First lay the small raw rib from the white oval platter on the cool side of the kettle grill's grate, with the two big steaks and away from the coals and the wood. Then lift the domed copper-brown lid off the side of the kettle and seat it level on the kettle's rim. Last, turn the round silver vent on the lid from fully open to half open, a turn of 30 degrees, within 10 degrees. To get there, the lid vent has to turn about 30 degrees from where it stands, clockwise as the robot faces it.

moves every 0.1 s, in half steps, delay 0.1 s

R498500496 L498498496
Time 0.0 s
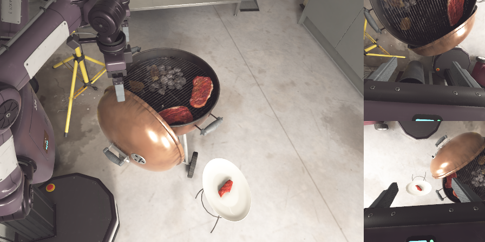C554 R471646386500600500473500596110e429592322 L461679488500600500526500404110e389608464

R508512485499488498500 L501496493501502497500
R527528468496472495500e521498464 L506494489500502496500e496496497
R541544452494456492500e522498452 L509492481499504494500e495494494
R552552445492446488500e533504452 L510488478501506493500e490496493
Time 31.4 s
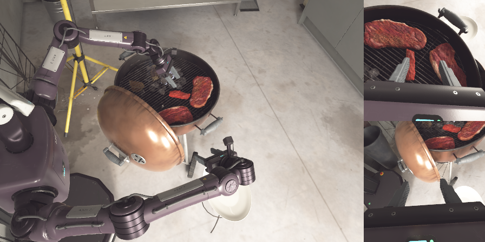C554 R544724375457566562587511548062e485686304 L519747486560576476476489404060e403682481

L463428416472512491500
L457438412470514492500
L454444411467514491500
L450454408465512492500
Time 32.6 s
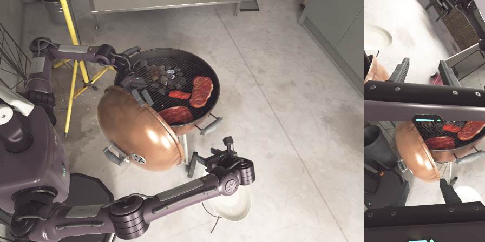C554 R544724375457566562587511548062e485686304 L486726428555528421452433443060e369711488

L438530419464504504500
L438538423467502505500
L439544427469502505503e458548476
L440550433470500507500e459536473
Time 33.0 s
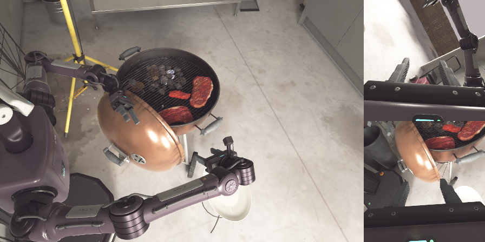C554 R544724375457566562587511548062e485687305 L471735409552506415454418466060e356729483

L443554439471498509500e455532470
L442560443471494509500e457522469
L443566449472492511500e460516470
L447572457475490512500
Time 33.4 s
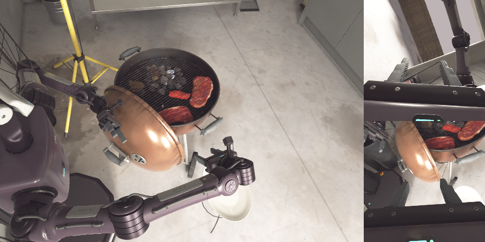C554 R544724375457566562587511548062e485687305 L458749397556491418462409485063e346735475

L451576461476486511500
L452582469477484513500
L454584477480480514500
L457588485483476515500
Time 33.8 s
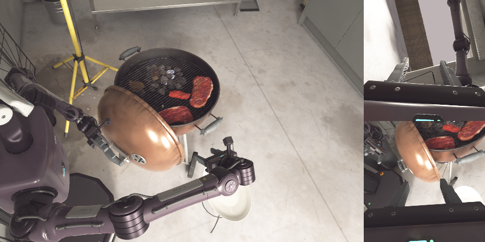C554 R544724375457566562587511548062e485687305 L448767390568483429472404497063e336740466

L461588492483474515500
L465586501484472514500
L470582507488470512500
L476578516490468511500
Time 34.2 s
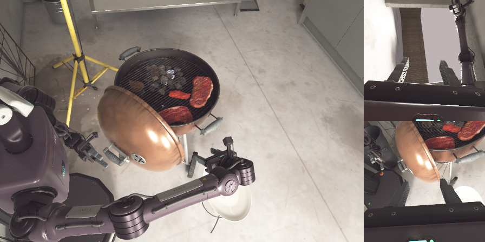C554 R544724375457566562587511548062e485687305 L440786390583483447482402503063e327745452

L479574521493466512500
L481572525494466511500
L483568530495466509500
L487564533497466508500
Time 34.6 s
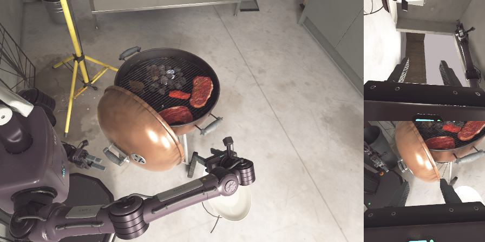C554 R544724375457566562587511548062e485687305 L436802396595488472489401505063e321748436

L488560536499466507500
L490558540499464507500
L491556542499464507500
L492552544501464506500
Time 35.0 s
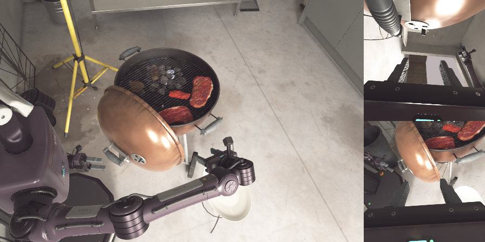C554 R544724375457566562587511548062e485687305 L434815405600493498493400503063e321752419

L493548545503464507500
L493546545504464505500
L493544545504464505500
L494538538503470505500
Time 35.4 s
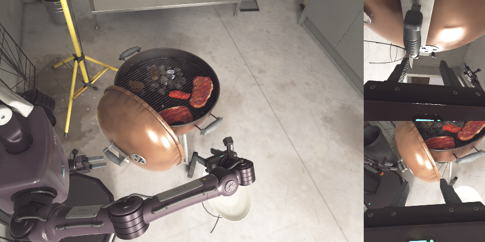C554 R544724375457566562587511548062e485687305 L433826415597496525497400499063e325757403

L494528529502478504500
L496514515501488502500
L498504505
hold
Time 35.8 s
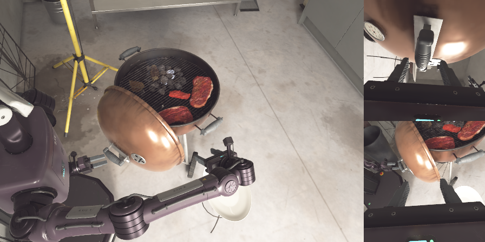C554 R544724375457566562587511548062e485687305 L432830419594498535498400498063e328759398

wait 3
L501500502
hold
L499500503
hold
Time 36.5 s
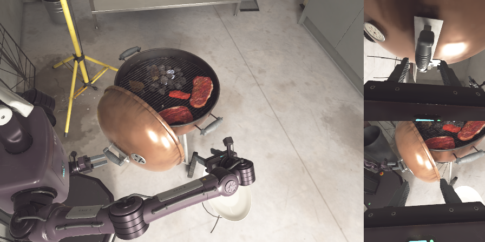C554 R544724375457566562587511548062e485687305 L432830419594498535499400498063e328759398

hold
hold
L521498508
L544498515e518524514
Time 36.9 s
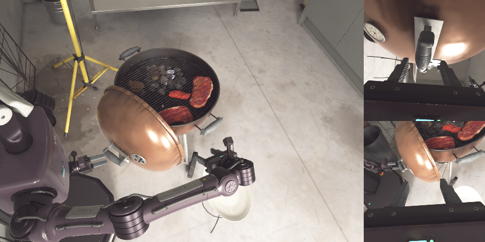C554 R544724375457566562587511548062e485687305 L434830420594498535499400498063e328760398

L556496520
L557496522
L549496519
L535498513
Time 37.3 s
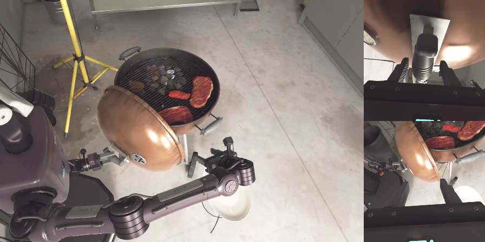C554 R544724375457566562587511548062e485687305 L445830424594498535498400498063e332765400

L516500506
L503500501
hold
L500498500500500500460
L500498500500500500460
L498500501500500500460
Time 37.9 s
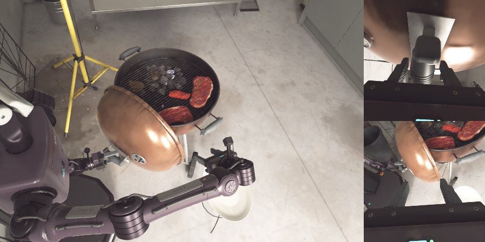C554 R544724375457566562587511548062e485687305 L449830425594498535499400498063e334767401

hold
hold
L499498498500500500460
L499498498500500500460
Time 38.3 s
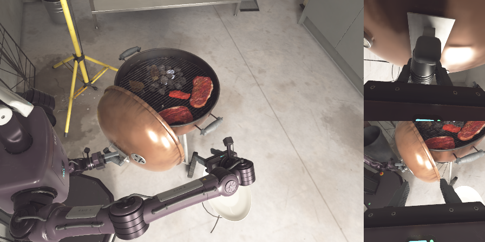C554 R545724375457566562587511548062e485687305 L448830425594499535499400498033e334767401

L503494501501500497500
L501494502
R497498499
hold
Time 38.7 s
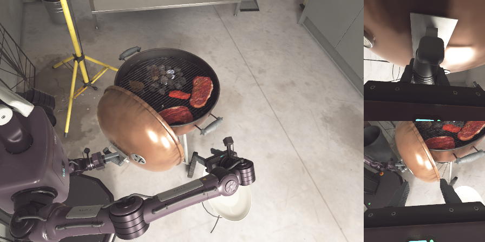C554 R545724375457566562587511548062e485687305 L448830425594498535499400498033e334767401

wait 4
R497496499 L501492502
R497490499e499492507 L501486502e503494501
R496482500e501482506 L501476502e503486501
R496474500e500476504 L503466501e503478501
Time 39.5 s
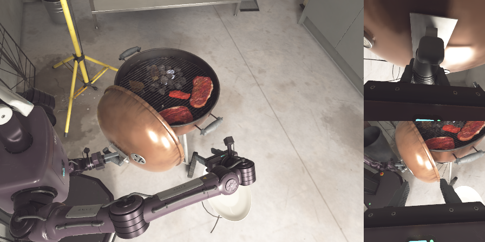C554 R545722375457566562587511548062e485684305 L448829425594500535500400499032e334765401

R497468499e502472504 L504458503e504472503
R497460499e502464504 L505446506e504464503
R497454499e502460504 L505440506e503460501
R497448499e500458504 L504434505e501458502
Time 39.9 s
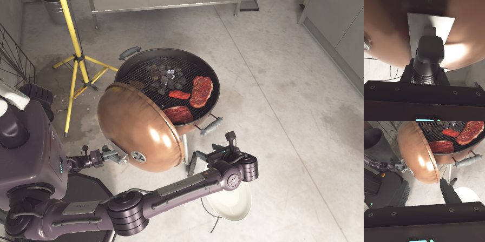C554 R545715375457566562587511548062e485679305 L447822424594500535500400500032e334759401

R497444499e501458506 L506424504e495454503
R496450500e501460506 L507432506e499458503
R496454500e502462504 L506438508e504462503
R497456499e502462504 L505442506e504462503
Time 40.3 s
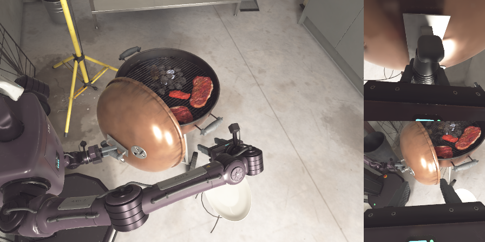C554 R545703375457566562587511548062e484666306 L448809424594500535501400500033e333745401

R497456499e502460504 L505442506e505462502
R496456500e502460504 L505444506e505462502
R497456499e502460504 L507442506e505462502
R497456499e502460504 L507442506e505462502
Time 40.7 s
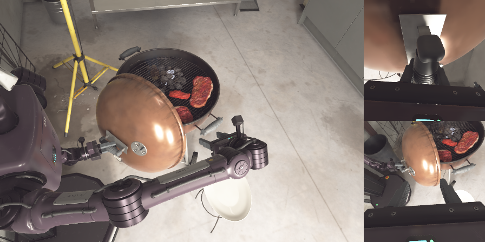C554 R545694375457566562587511548062e484659306 L447800424594500535500400500032e333738401

R496456500e502460504 L507442506e504462500
R496454500e500460504 L505442506e503462501
R496456497e502462504 L505444506e504464503
R497456499e502462504 L505444506e504464503
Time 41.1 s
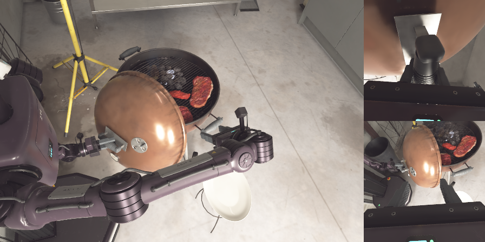C554 R545684375457566562587511548062e484649306 L448791424594500535500400500033e333728401

R497456499e502462504 L505444506e505462502
R496456500e502460504 L505442506e505462502
R496456500e502460504 L505444506e505464502
R497456499e502462504 L507446506e505464502
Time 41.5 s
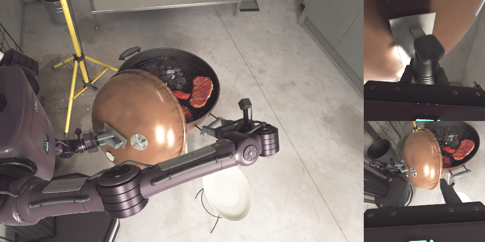C554 R545674375457566562587511548062e484637305 L447780424594500535500400499033e333716401

R497456499e503462505 L505444506e505462502
R496456500e500460504 L505442506e505462502
R496456500e500460504 L505444506e505462502
R497452499e501460506 L504442505e504462500
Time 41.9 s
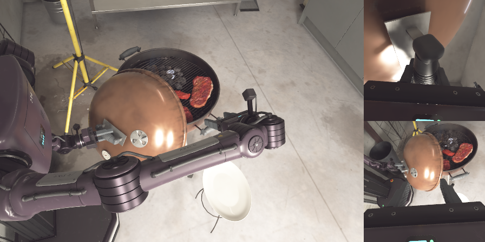C554 R545664375457566562587511548062e484627305 L448770424594500535500400500033e333706401

R497454499e502462504 L504444505e504462500
R496456500e502462504 L504444505e505462502
R495460498e502462504 L504448503e505464502
R495464498e502464504 L504454503e509468500
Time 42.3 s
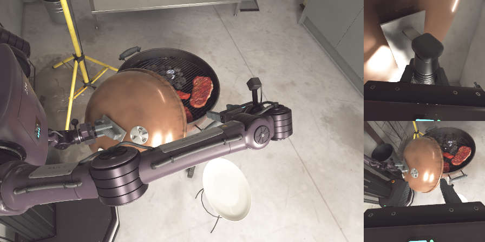C554 R545656375457566562587511548062e484620305 L448762425594500535500400499033e333699401

R496472500e502472504 L503462501e509474500
R497480499e503484505 L502470499e507488501
R496490497 L500482500e506498499
Le504504500
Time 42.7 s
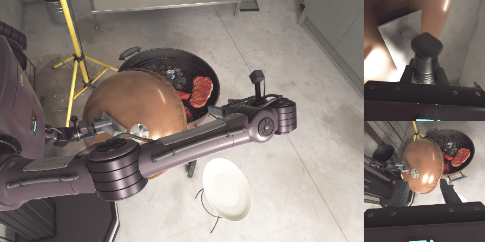C554 R545651375457566562587511548062e485612305 L448757425594499535500400499033e334693401

L500488500
hold
hold
hold
L502468504496500502500
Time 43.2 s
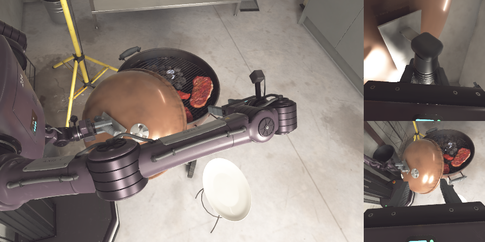C554 R545651375457566562587511548062e485612305 L448756425594499535500400499033e334693401

L505444506488500508500
L508426512484500512500
L512416516480500514500
L518410525478500515500
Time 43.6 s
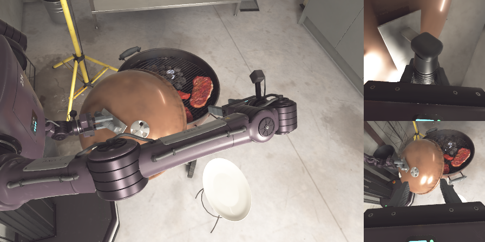C554 R545651375457566562587511548062e485612305 L450746427593512534509401511033e326684402

L523410531480498514500
L527412538481498511500
L533412546483500510500e504508531
L542414556485500509500e518530543
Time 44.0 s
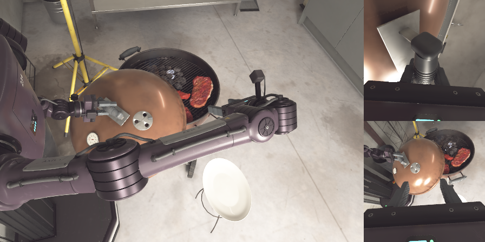C554 R545651375457566562587511548062e485613305 L455730434590532530523407528033e322681407

L549418563488500508500e531544556
L553426566489506505500e543548588
L556432567491514504500e550542620
L555438569495520503500e559528640
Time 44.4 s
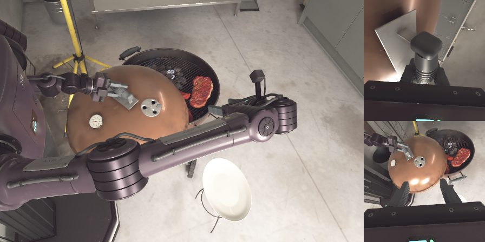C554 R545651375457566562587511548062e484613305 L467717448587543523532413538033e330690425

L556444573497522504500e572512645
L555454576499520503500e582500632
L558460577501518502500e586490617
L559466578500518500500e584486600
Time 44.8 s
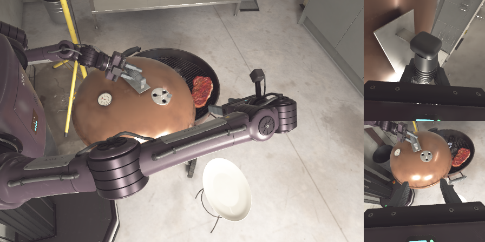C554 R545651376457566562587511548062e484612305 L481710464588548506543417536033e347691454

L560468580501518497500e582478585
L560474580503518496500e582476572
L560476580503516496500e593488553
L560478580501516497500e599484546
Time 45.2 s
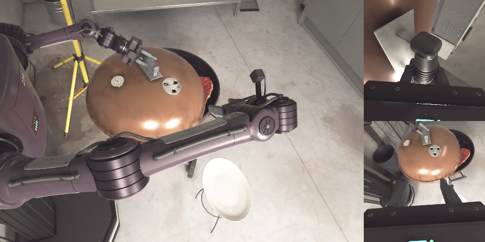C554 R545651376457566562587511548062e484612304 L494709480587548493548417529033e360688466

L559478578500516496500e600470548
L554480574501516497500e597462543
L549480567503514496500e600458535
L540478556503510496500e589458525
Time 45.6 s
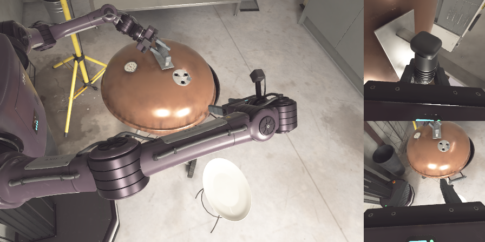C554 R545651376457566562587511548062e484612304 L507709497585548480552418522033e381682476

L528476542500506496500e576464515
L513478523e550478508
L501478506e524490504
Le514494502
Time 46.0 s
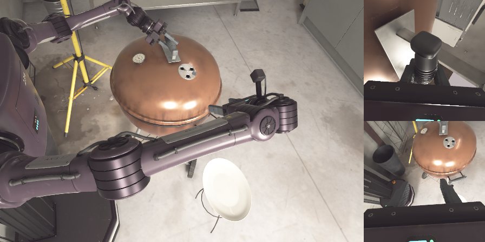C554 R545651376457566562587511548062e484611304 L515709506584548474553417518033e395675479

hold
hold
L496480497501502497500
L498486496
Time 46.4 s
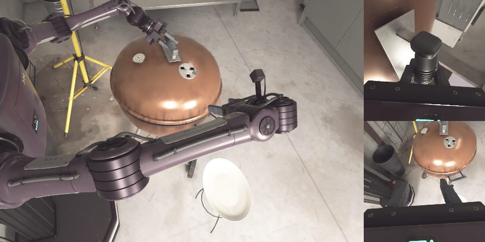C554 R545651376457566562587511548062e484611304 L515708507584547474552417518033e395675480

L500502496
L499514494
L499516494
L496508495499498503500
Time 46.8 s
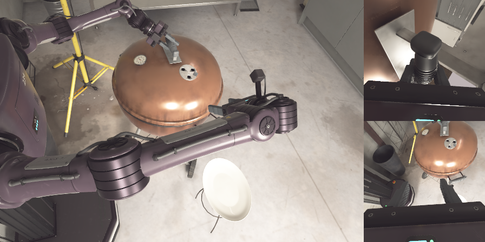C554 R545651376457566562587511548062e484611304 L516713507585547474552416518033e397677478

L489504494
L485502492
L484504490
L485500492498502501500
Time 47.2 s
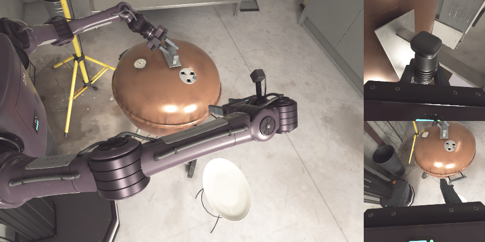C554 R545651376457566562587511548062e484611304 L516717507585548476552417518033e396678478

hold
hold
hold
hold
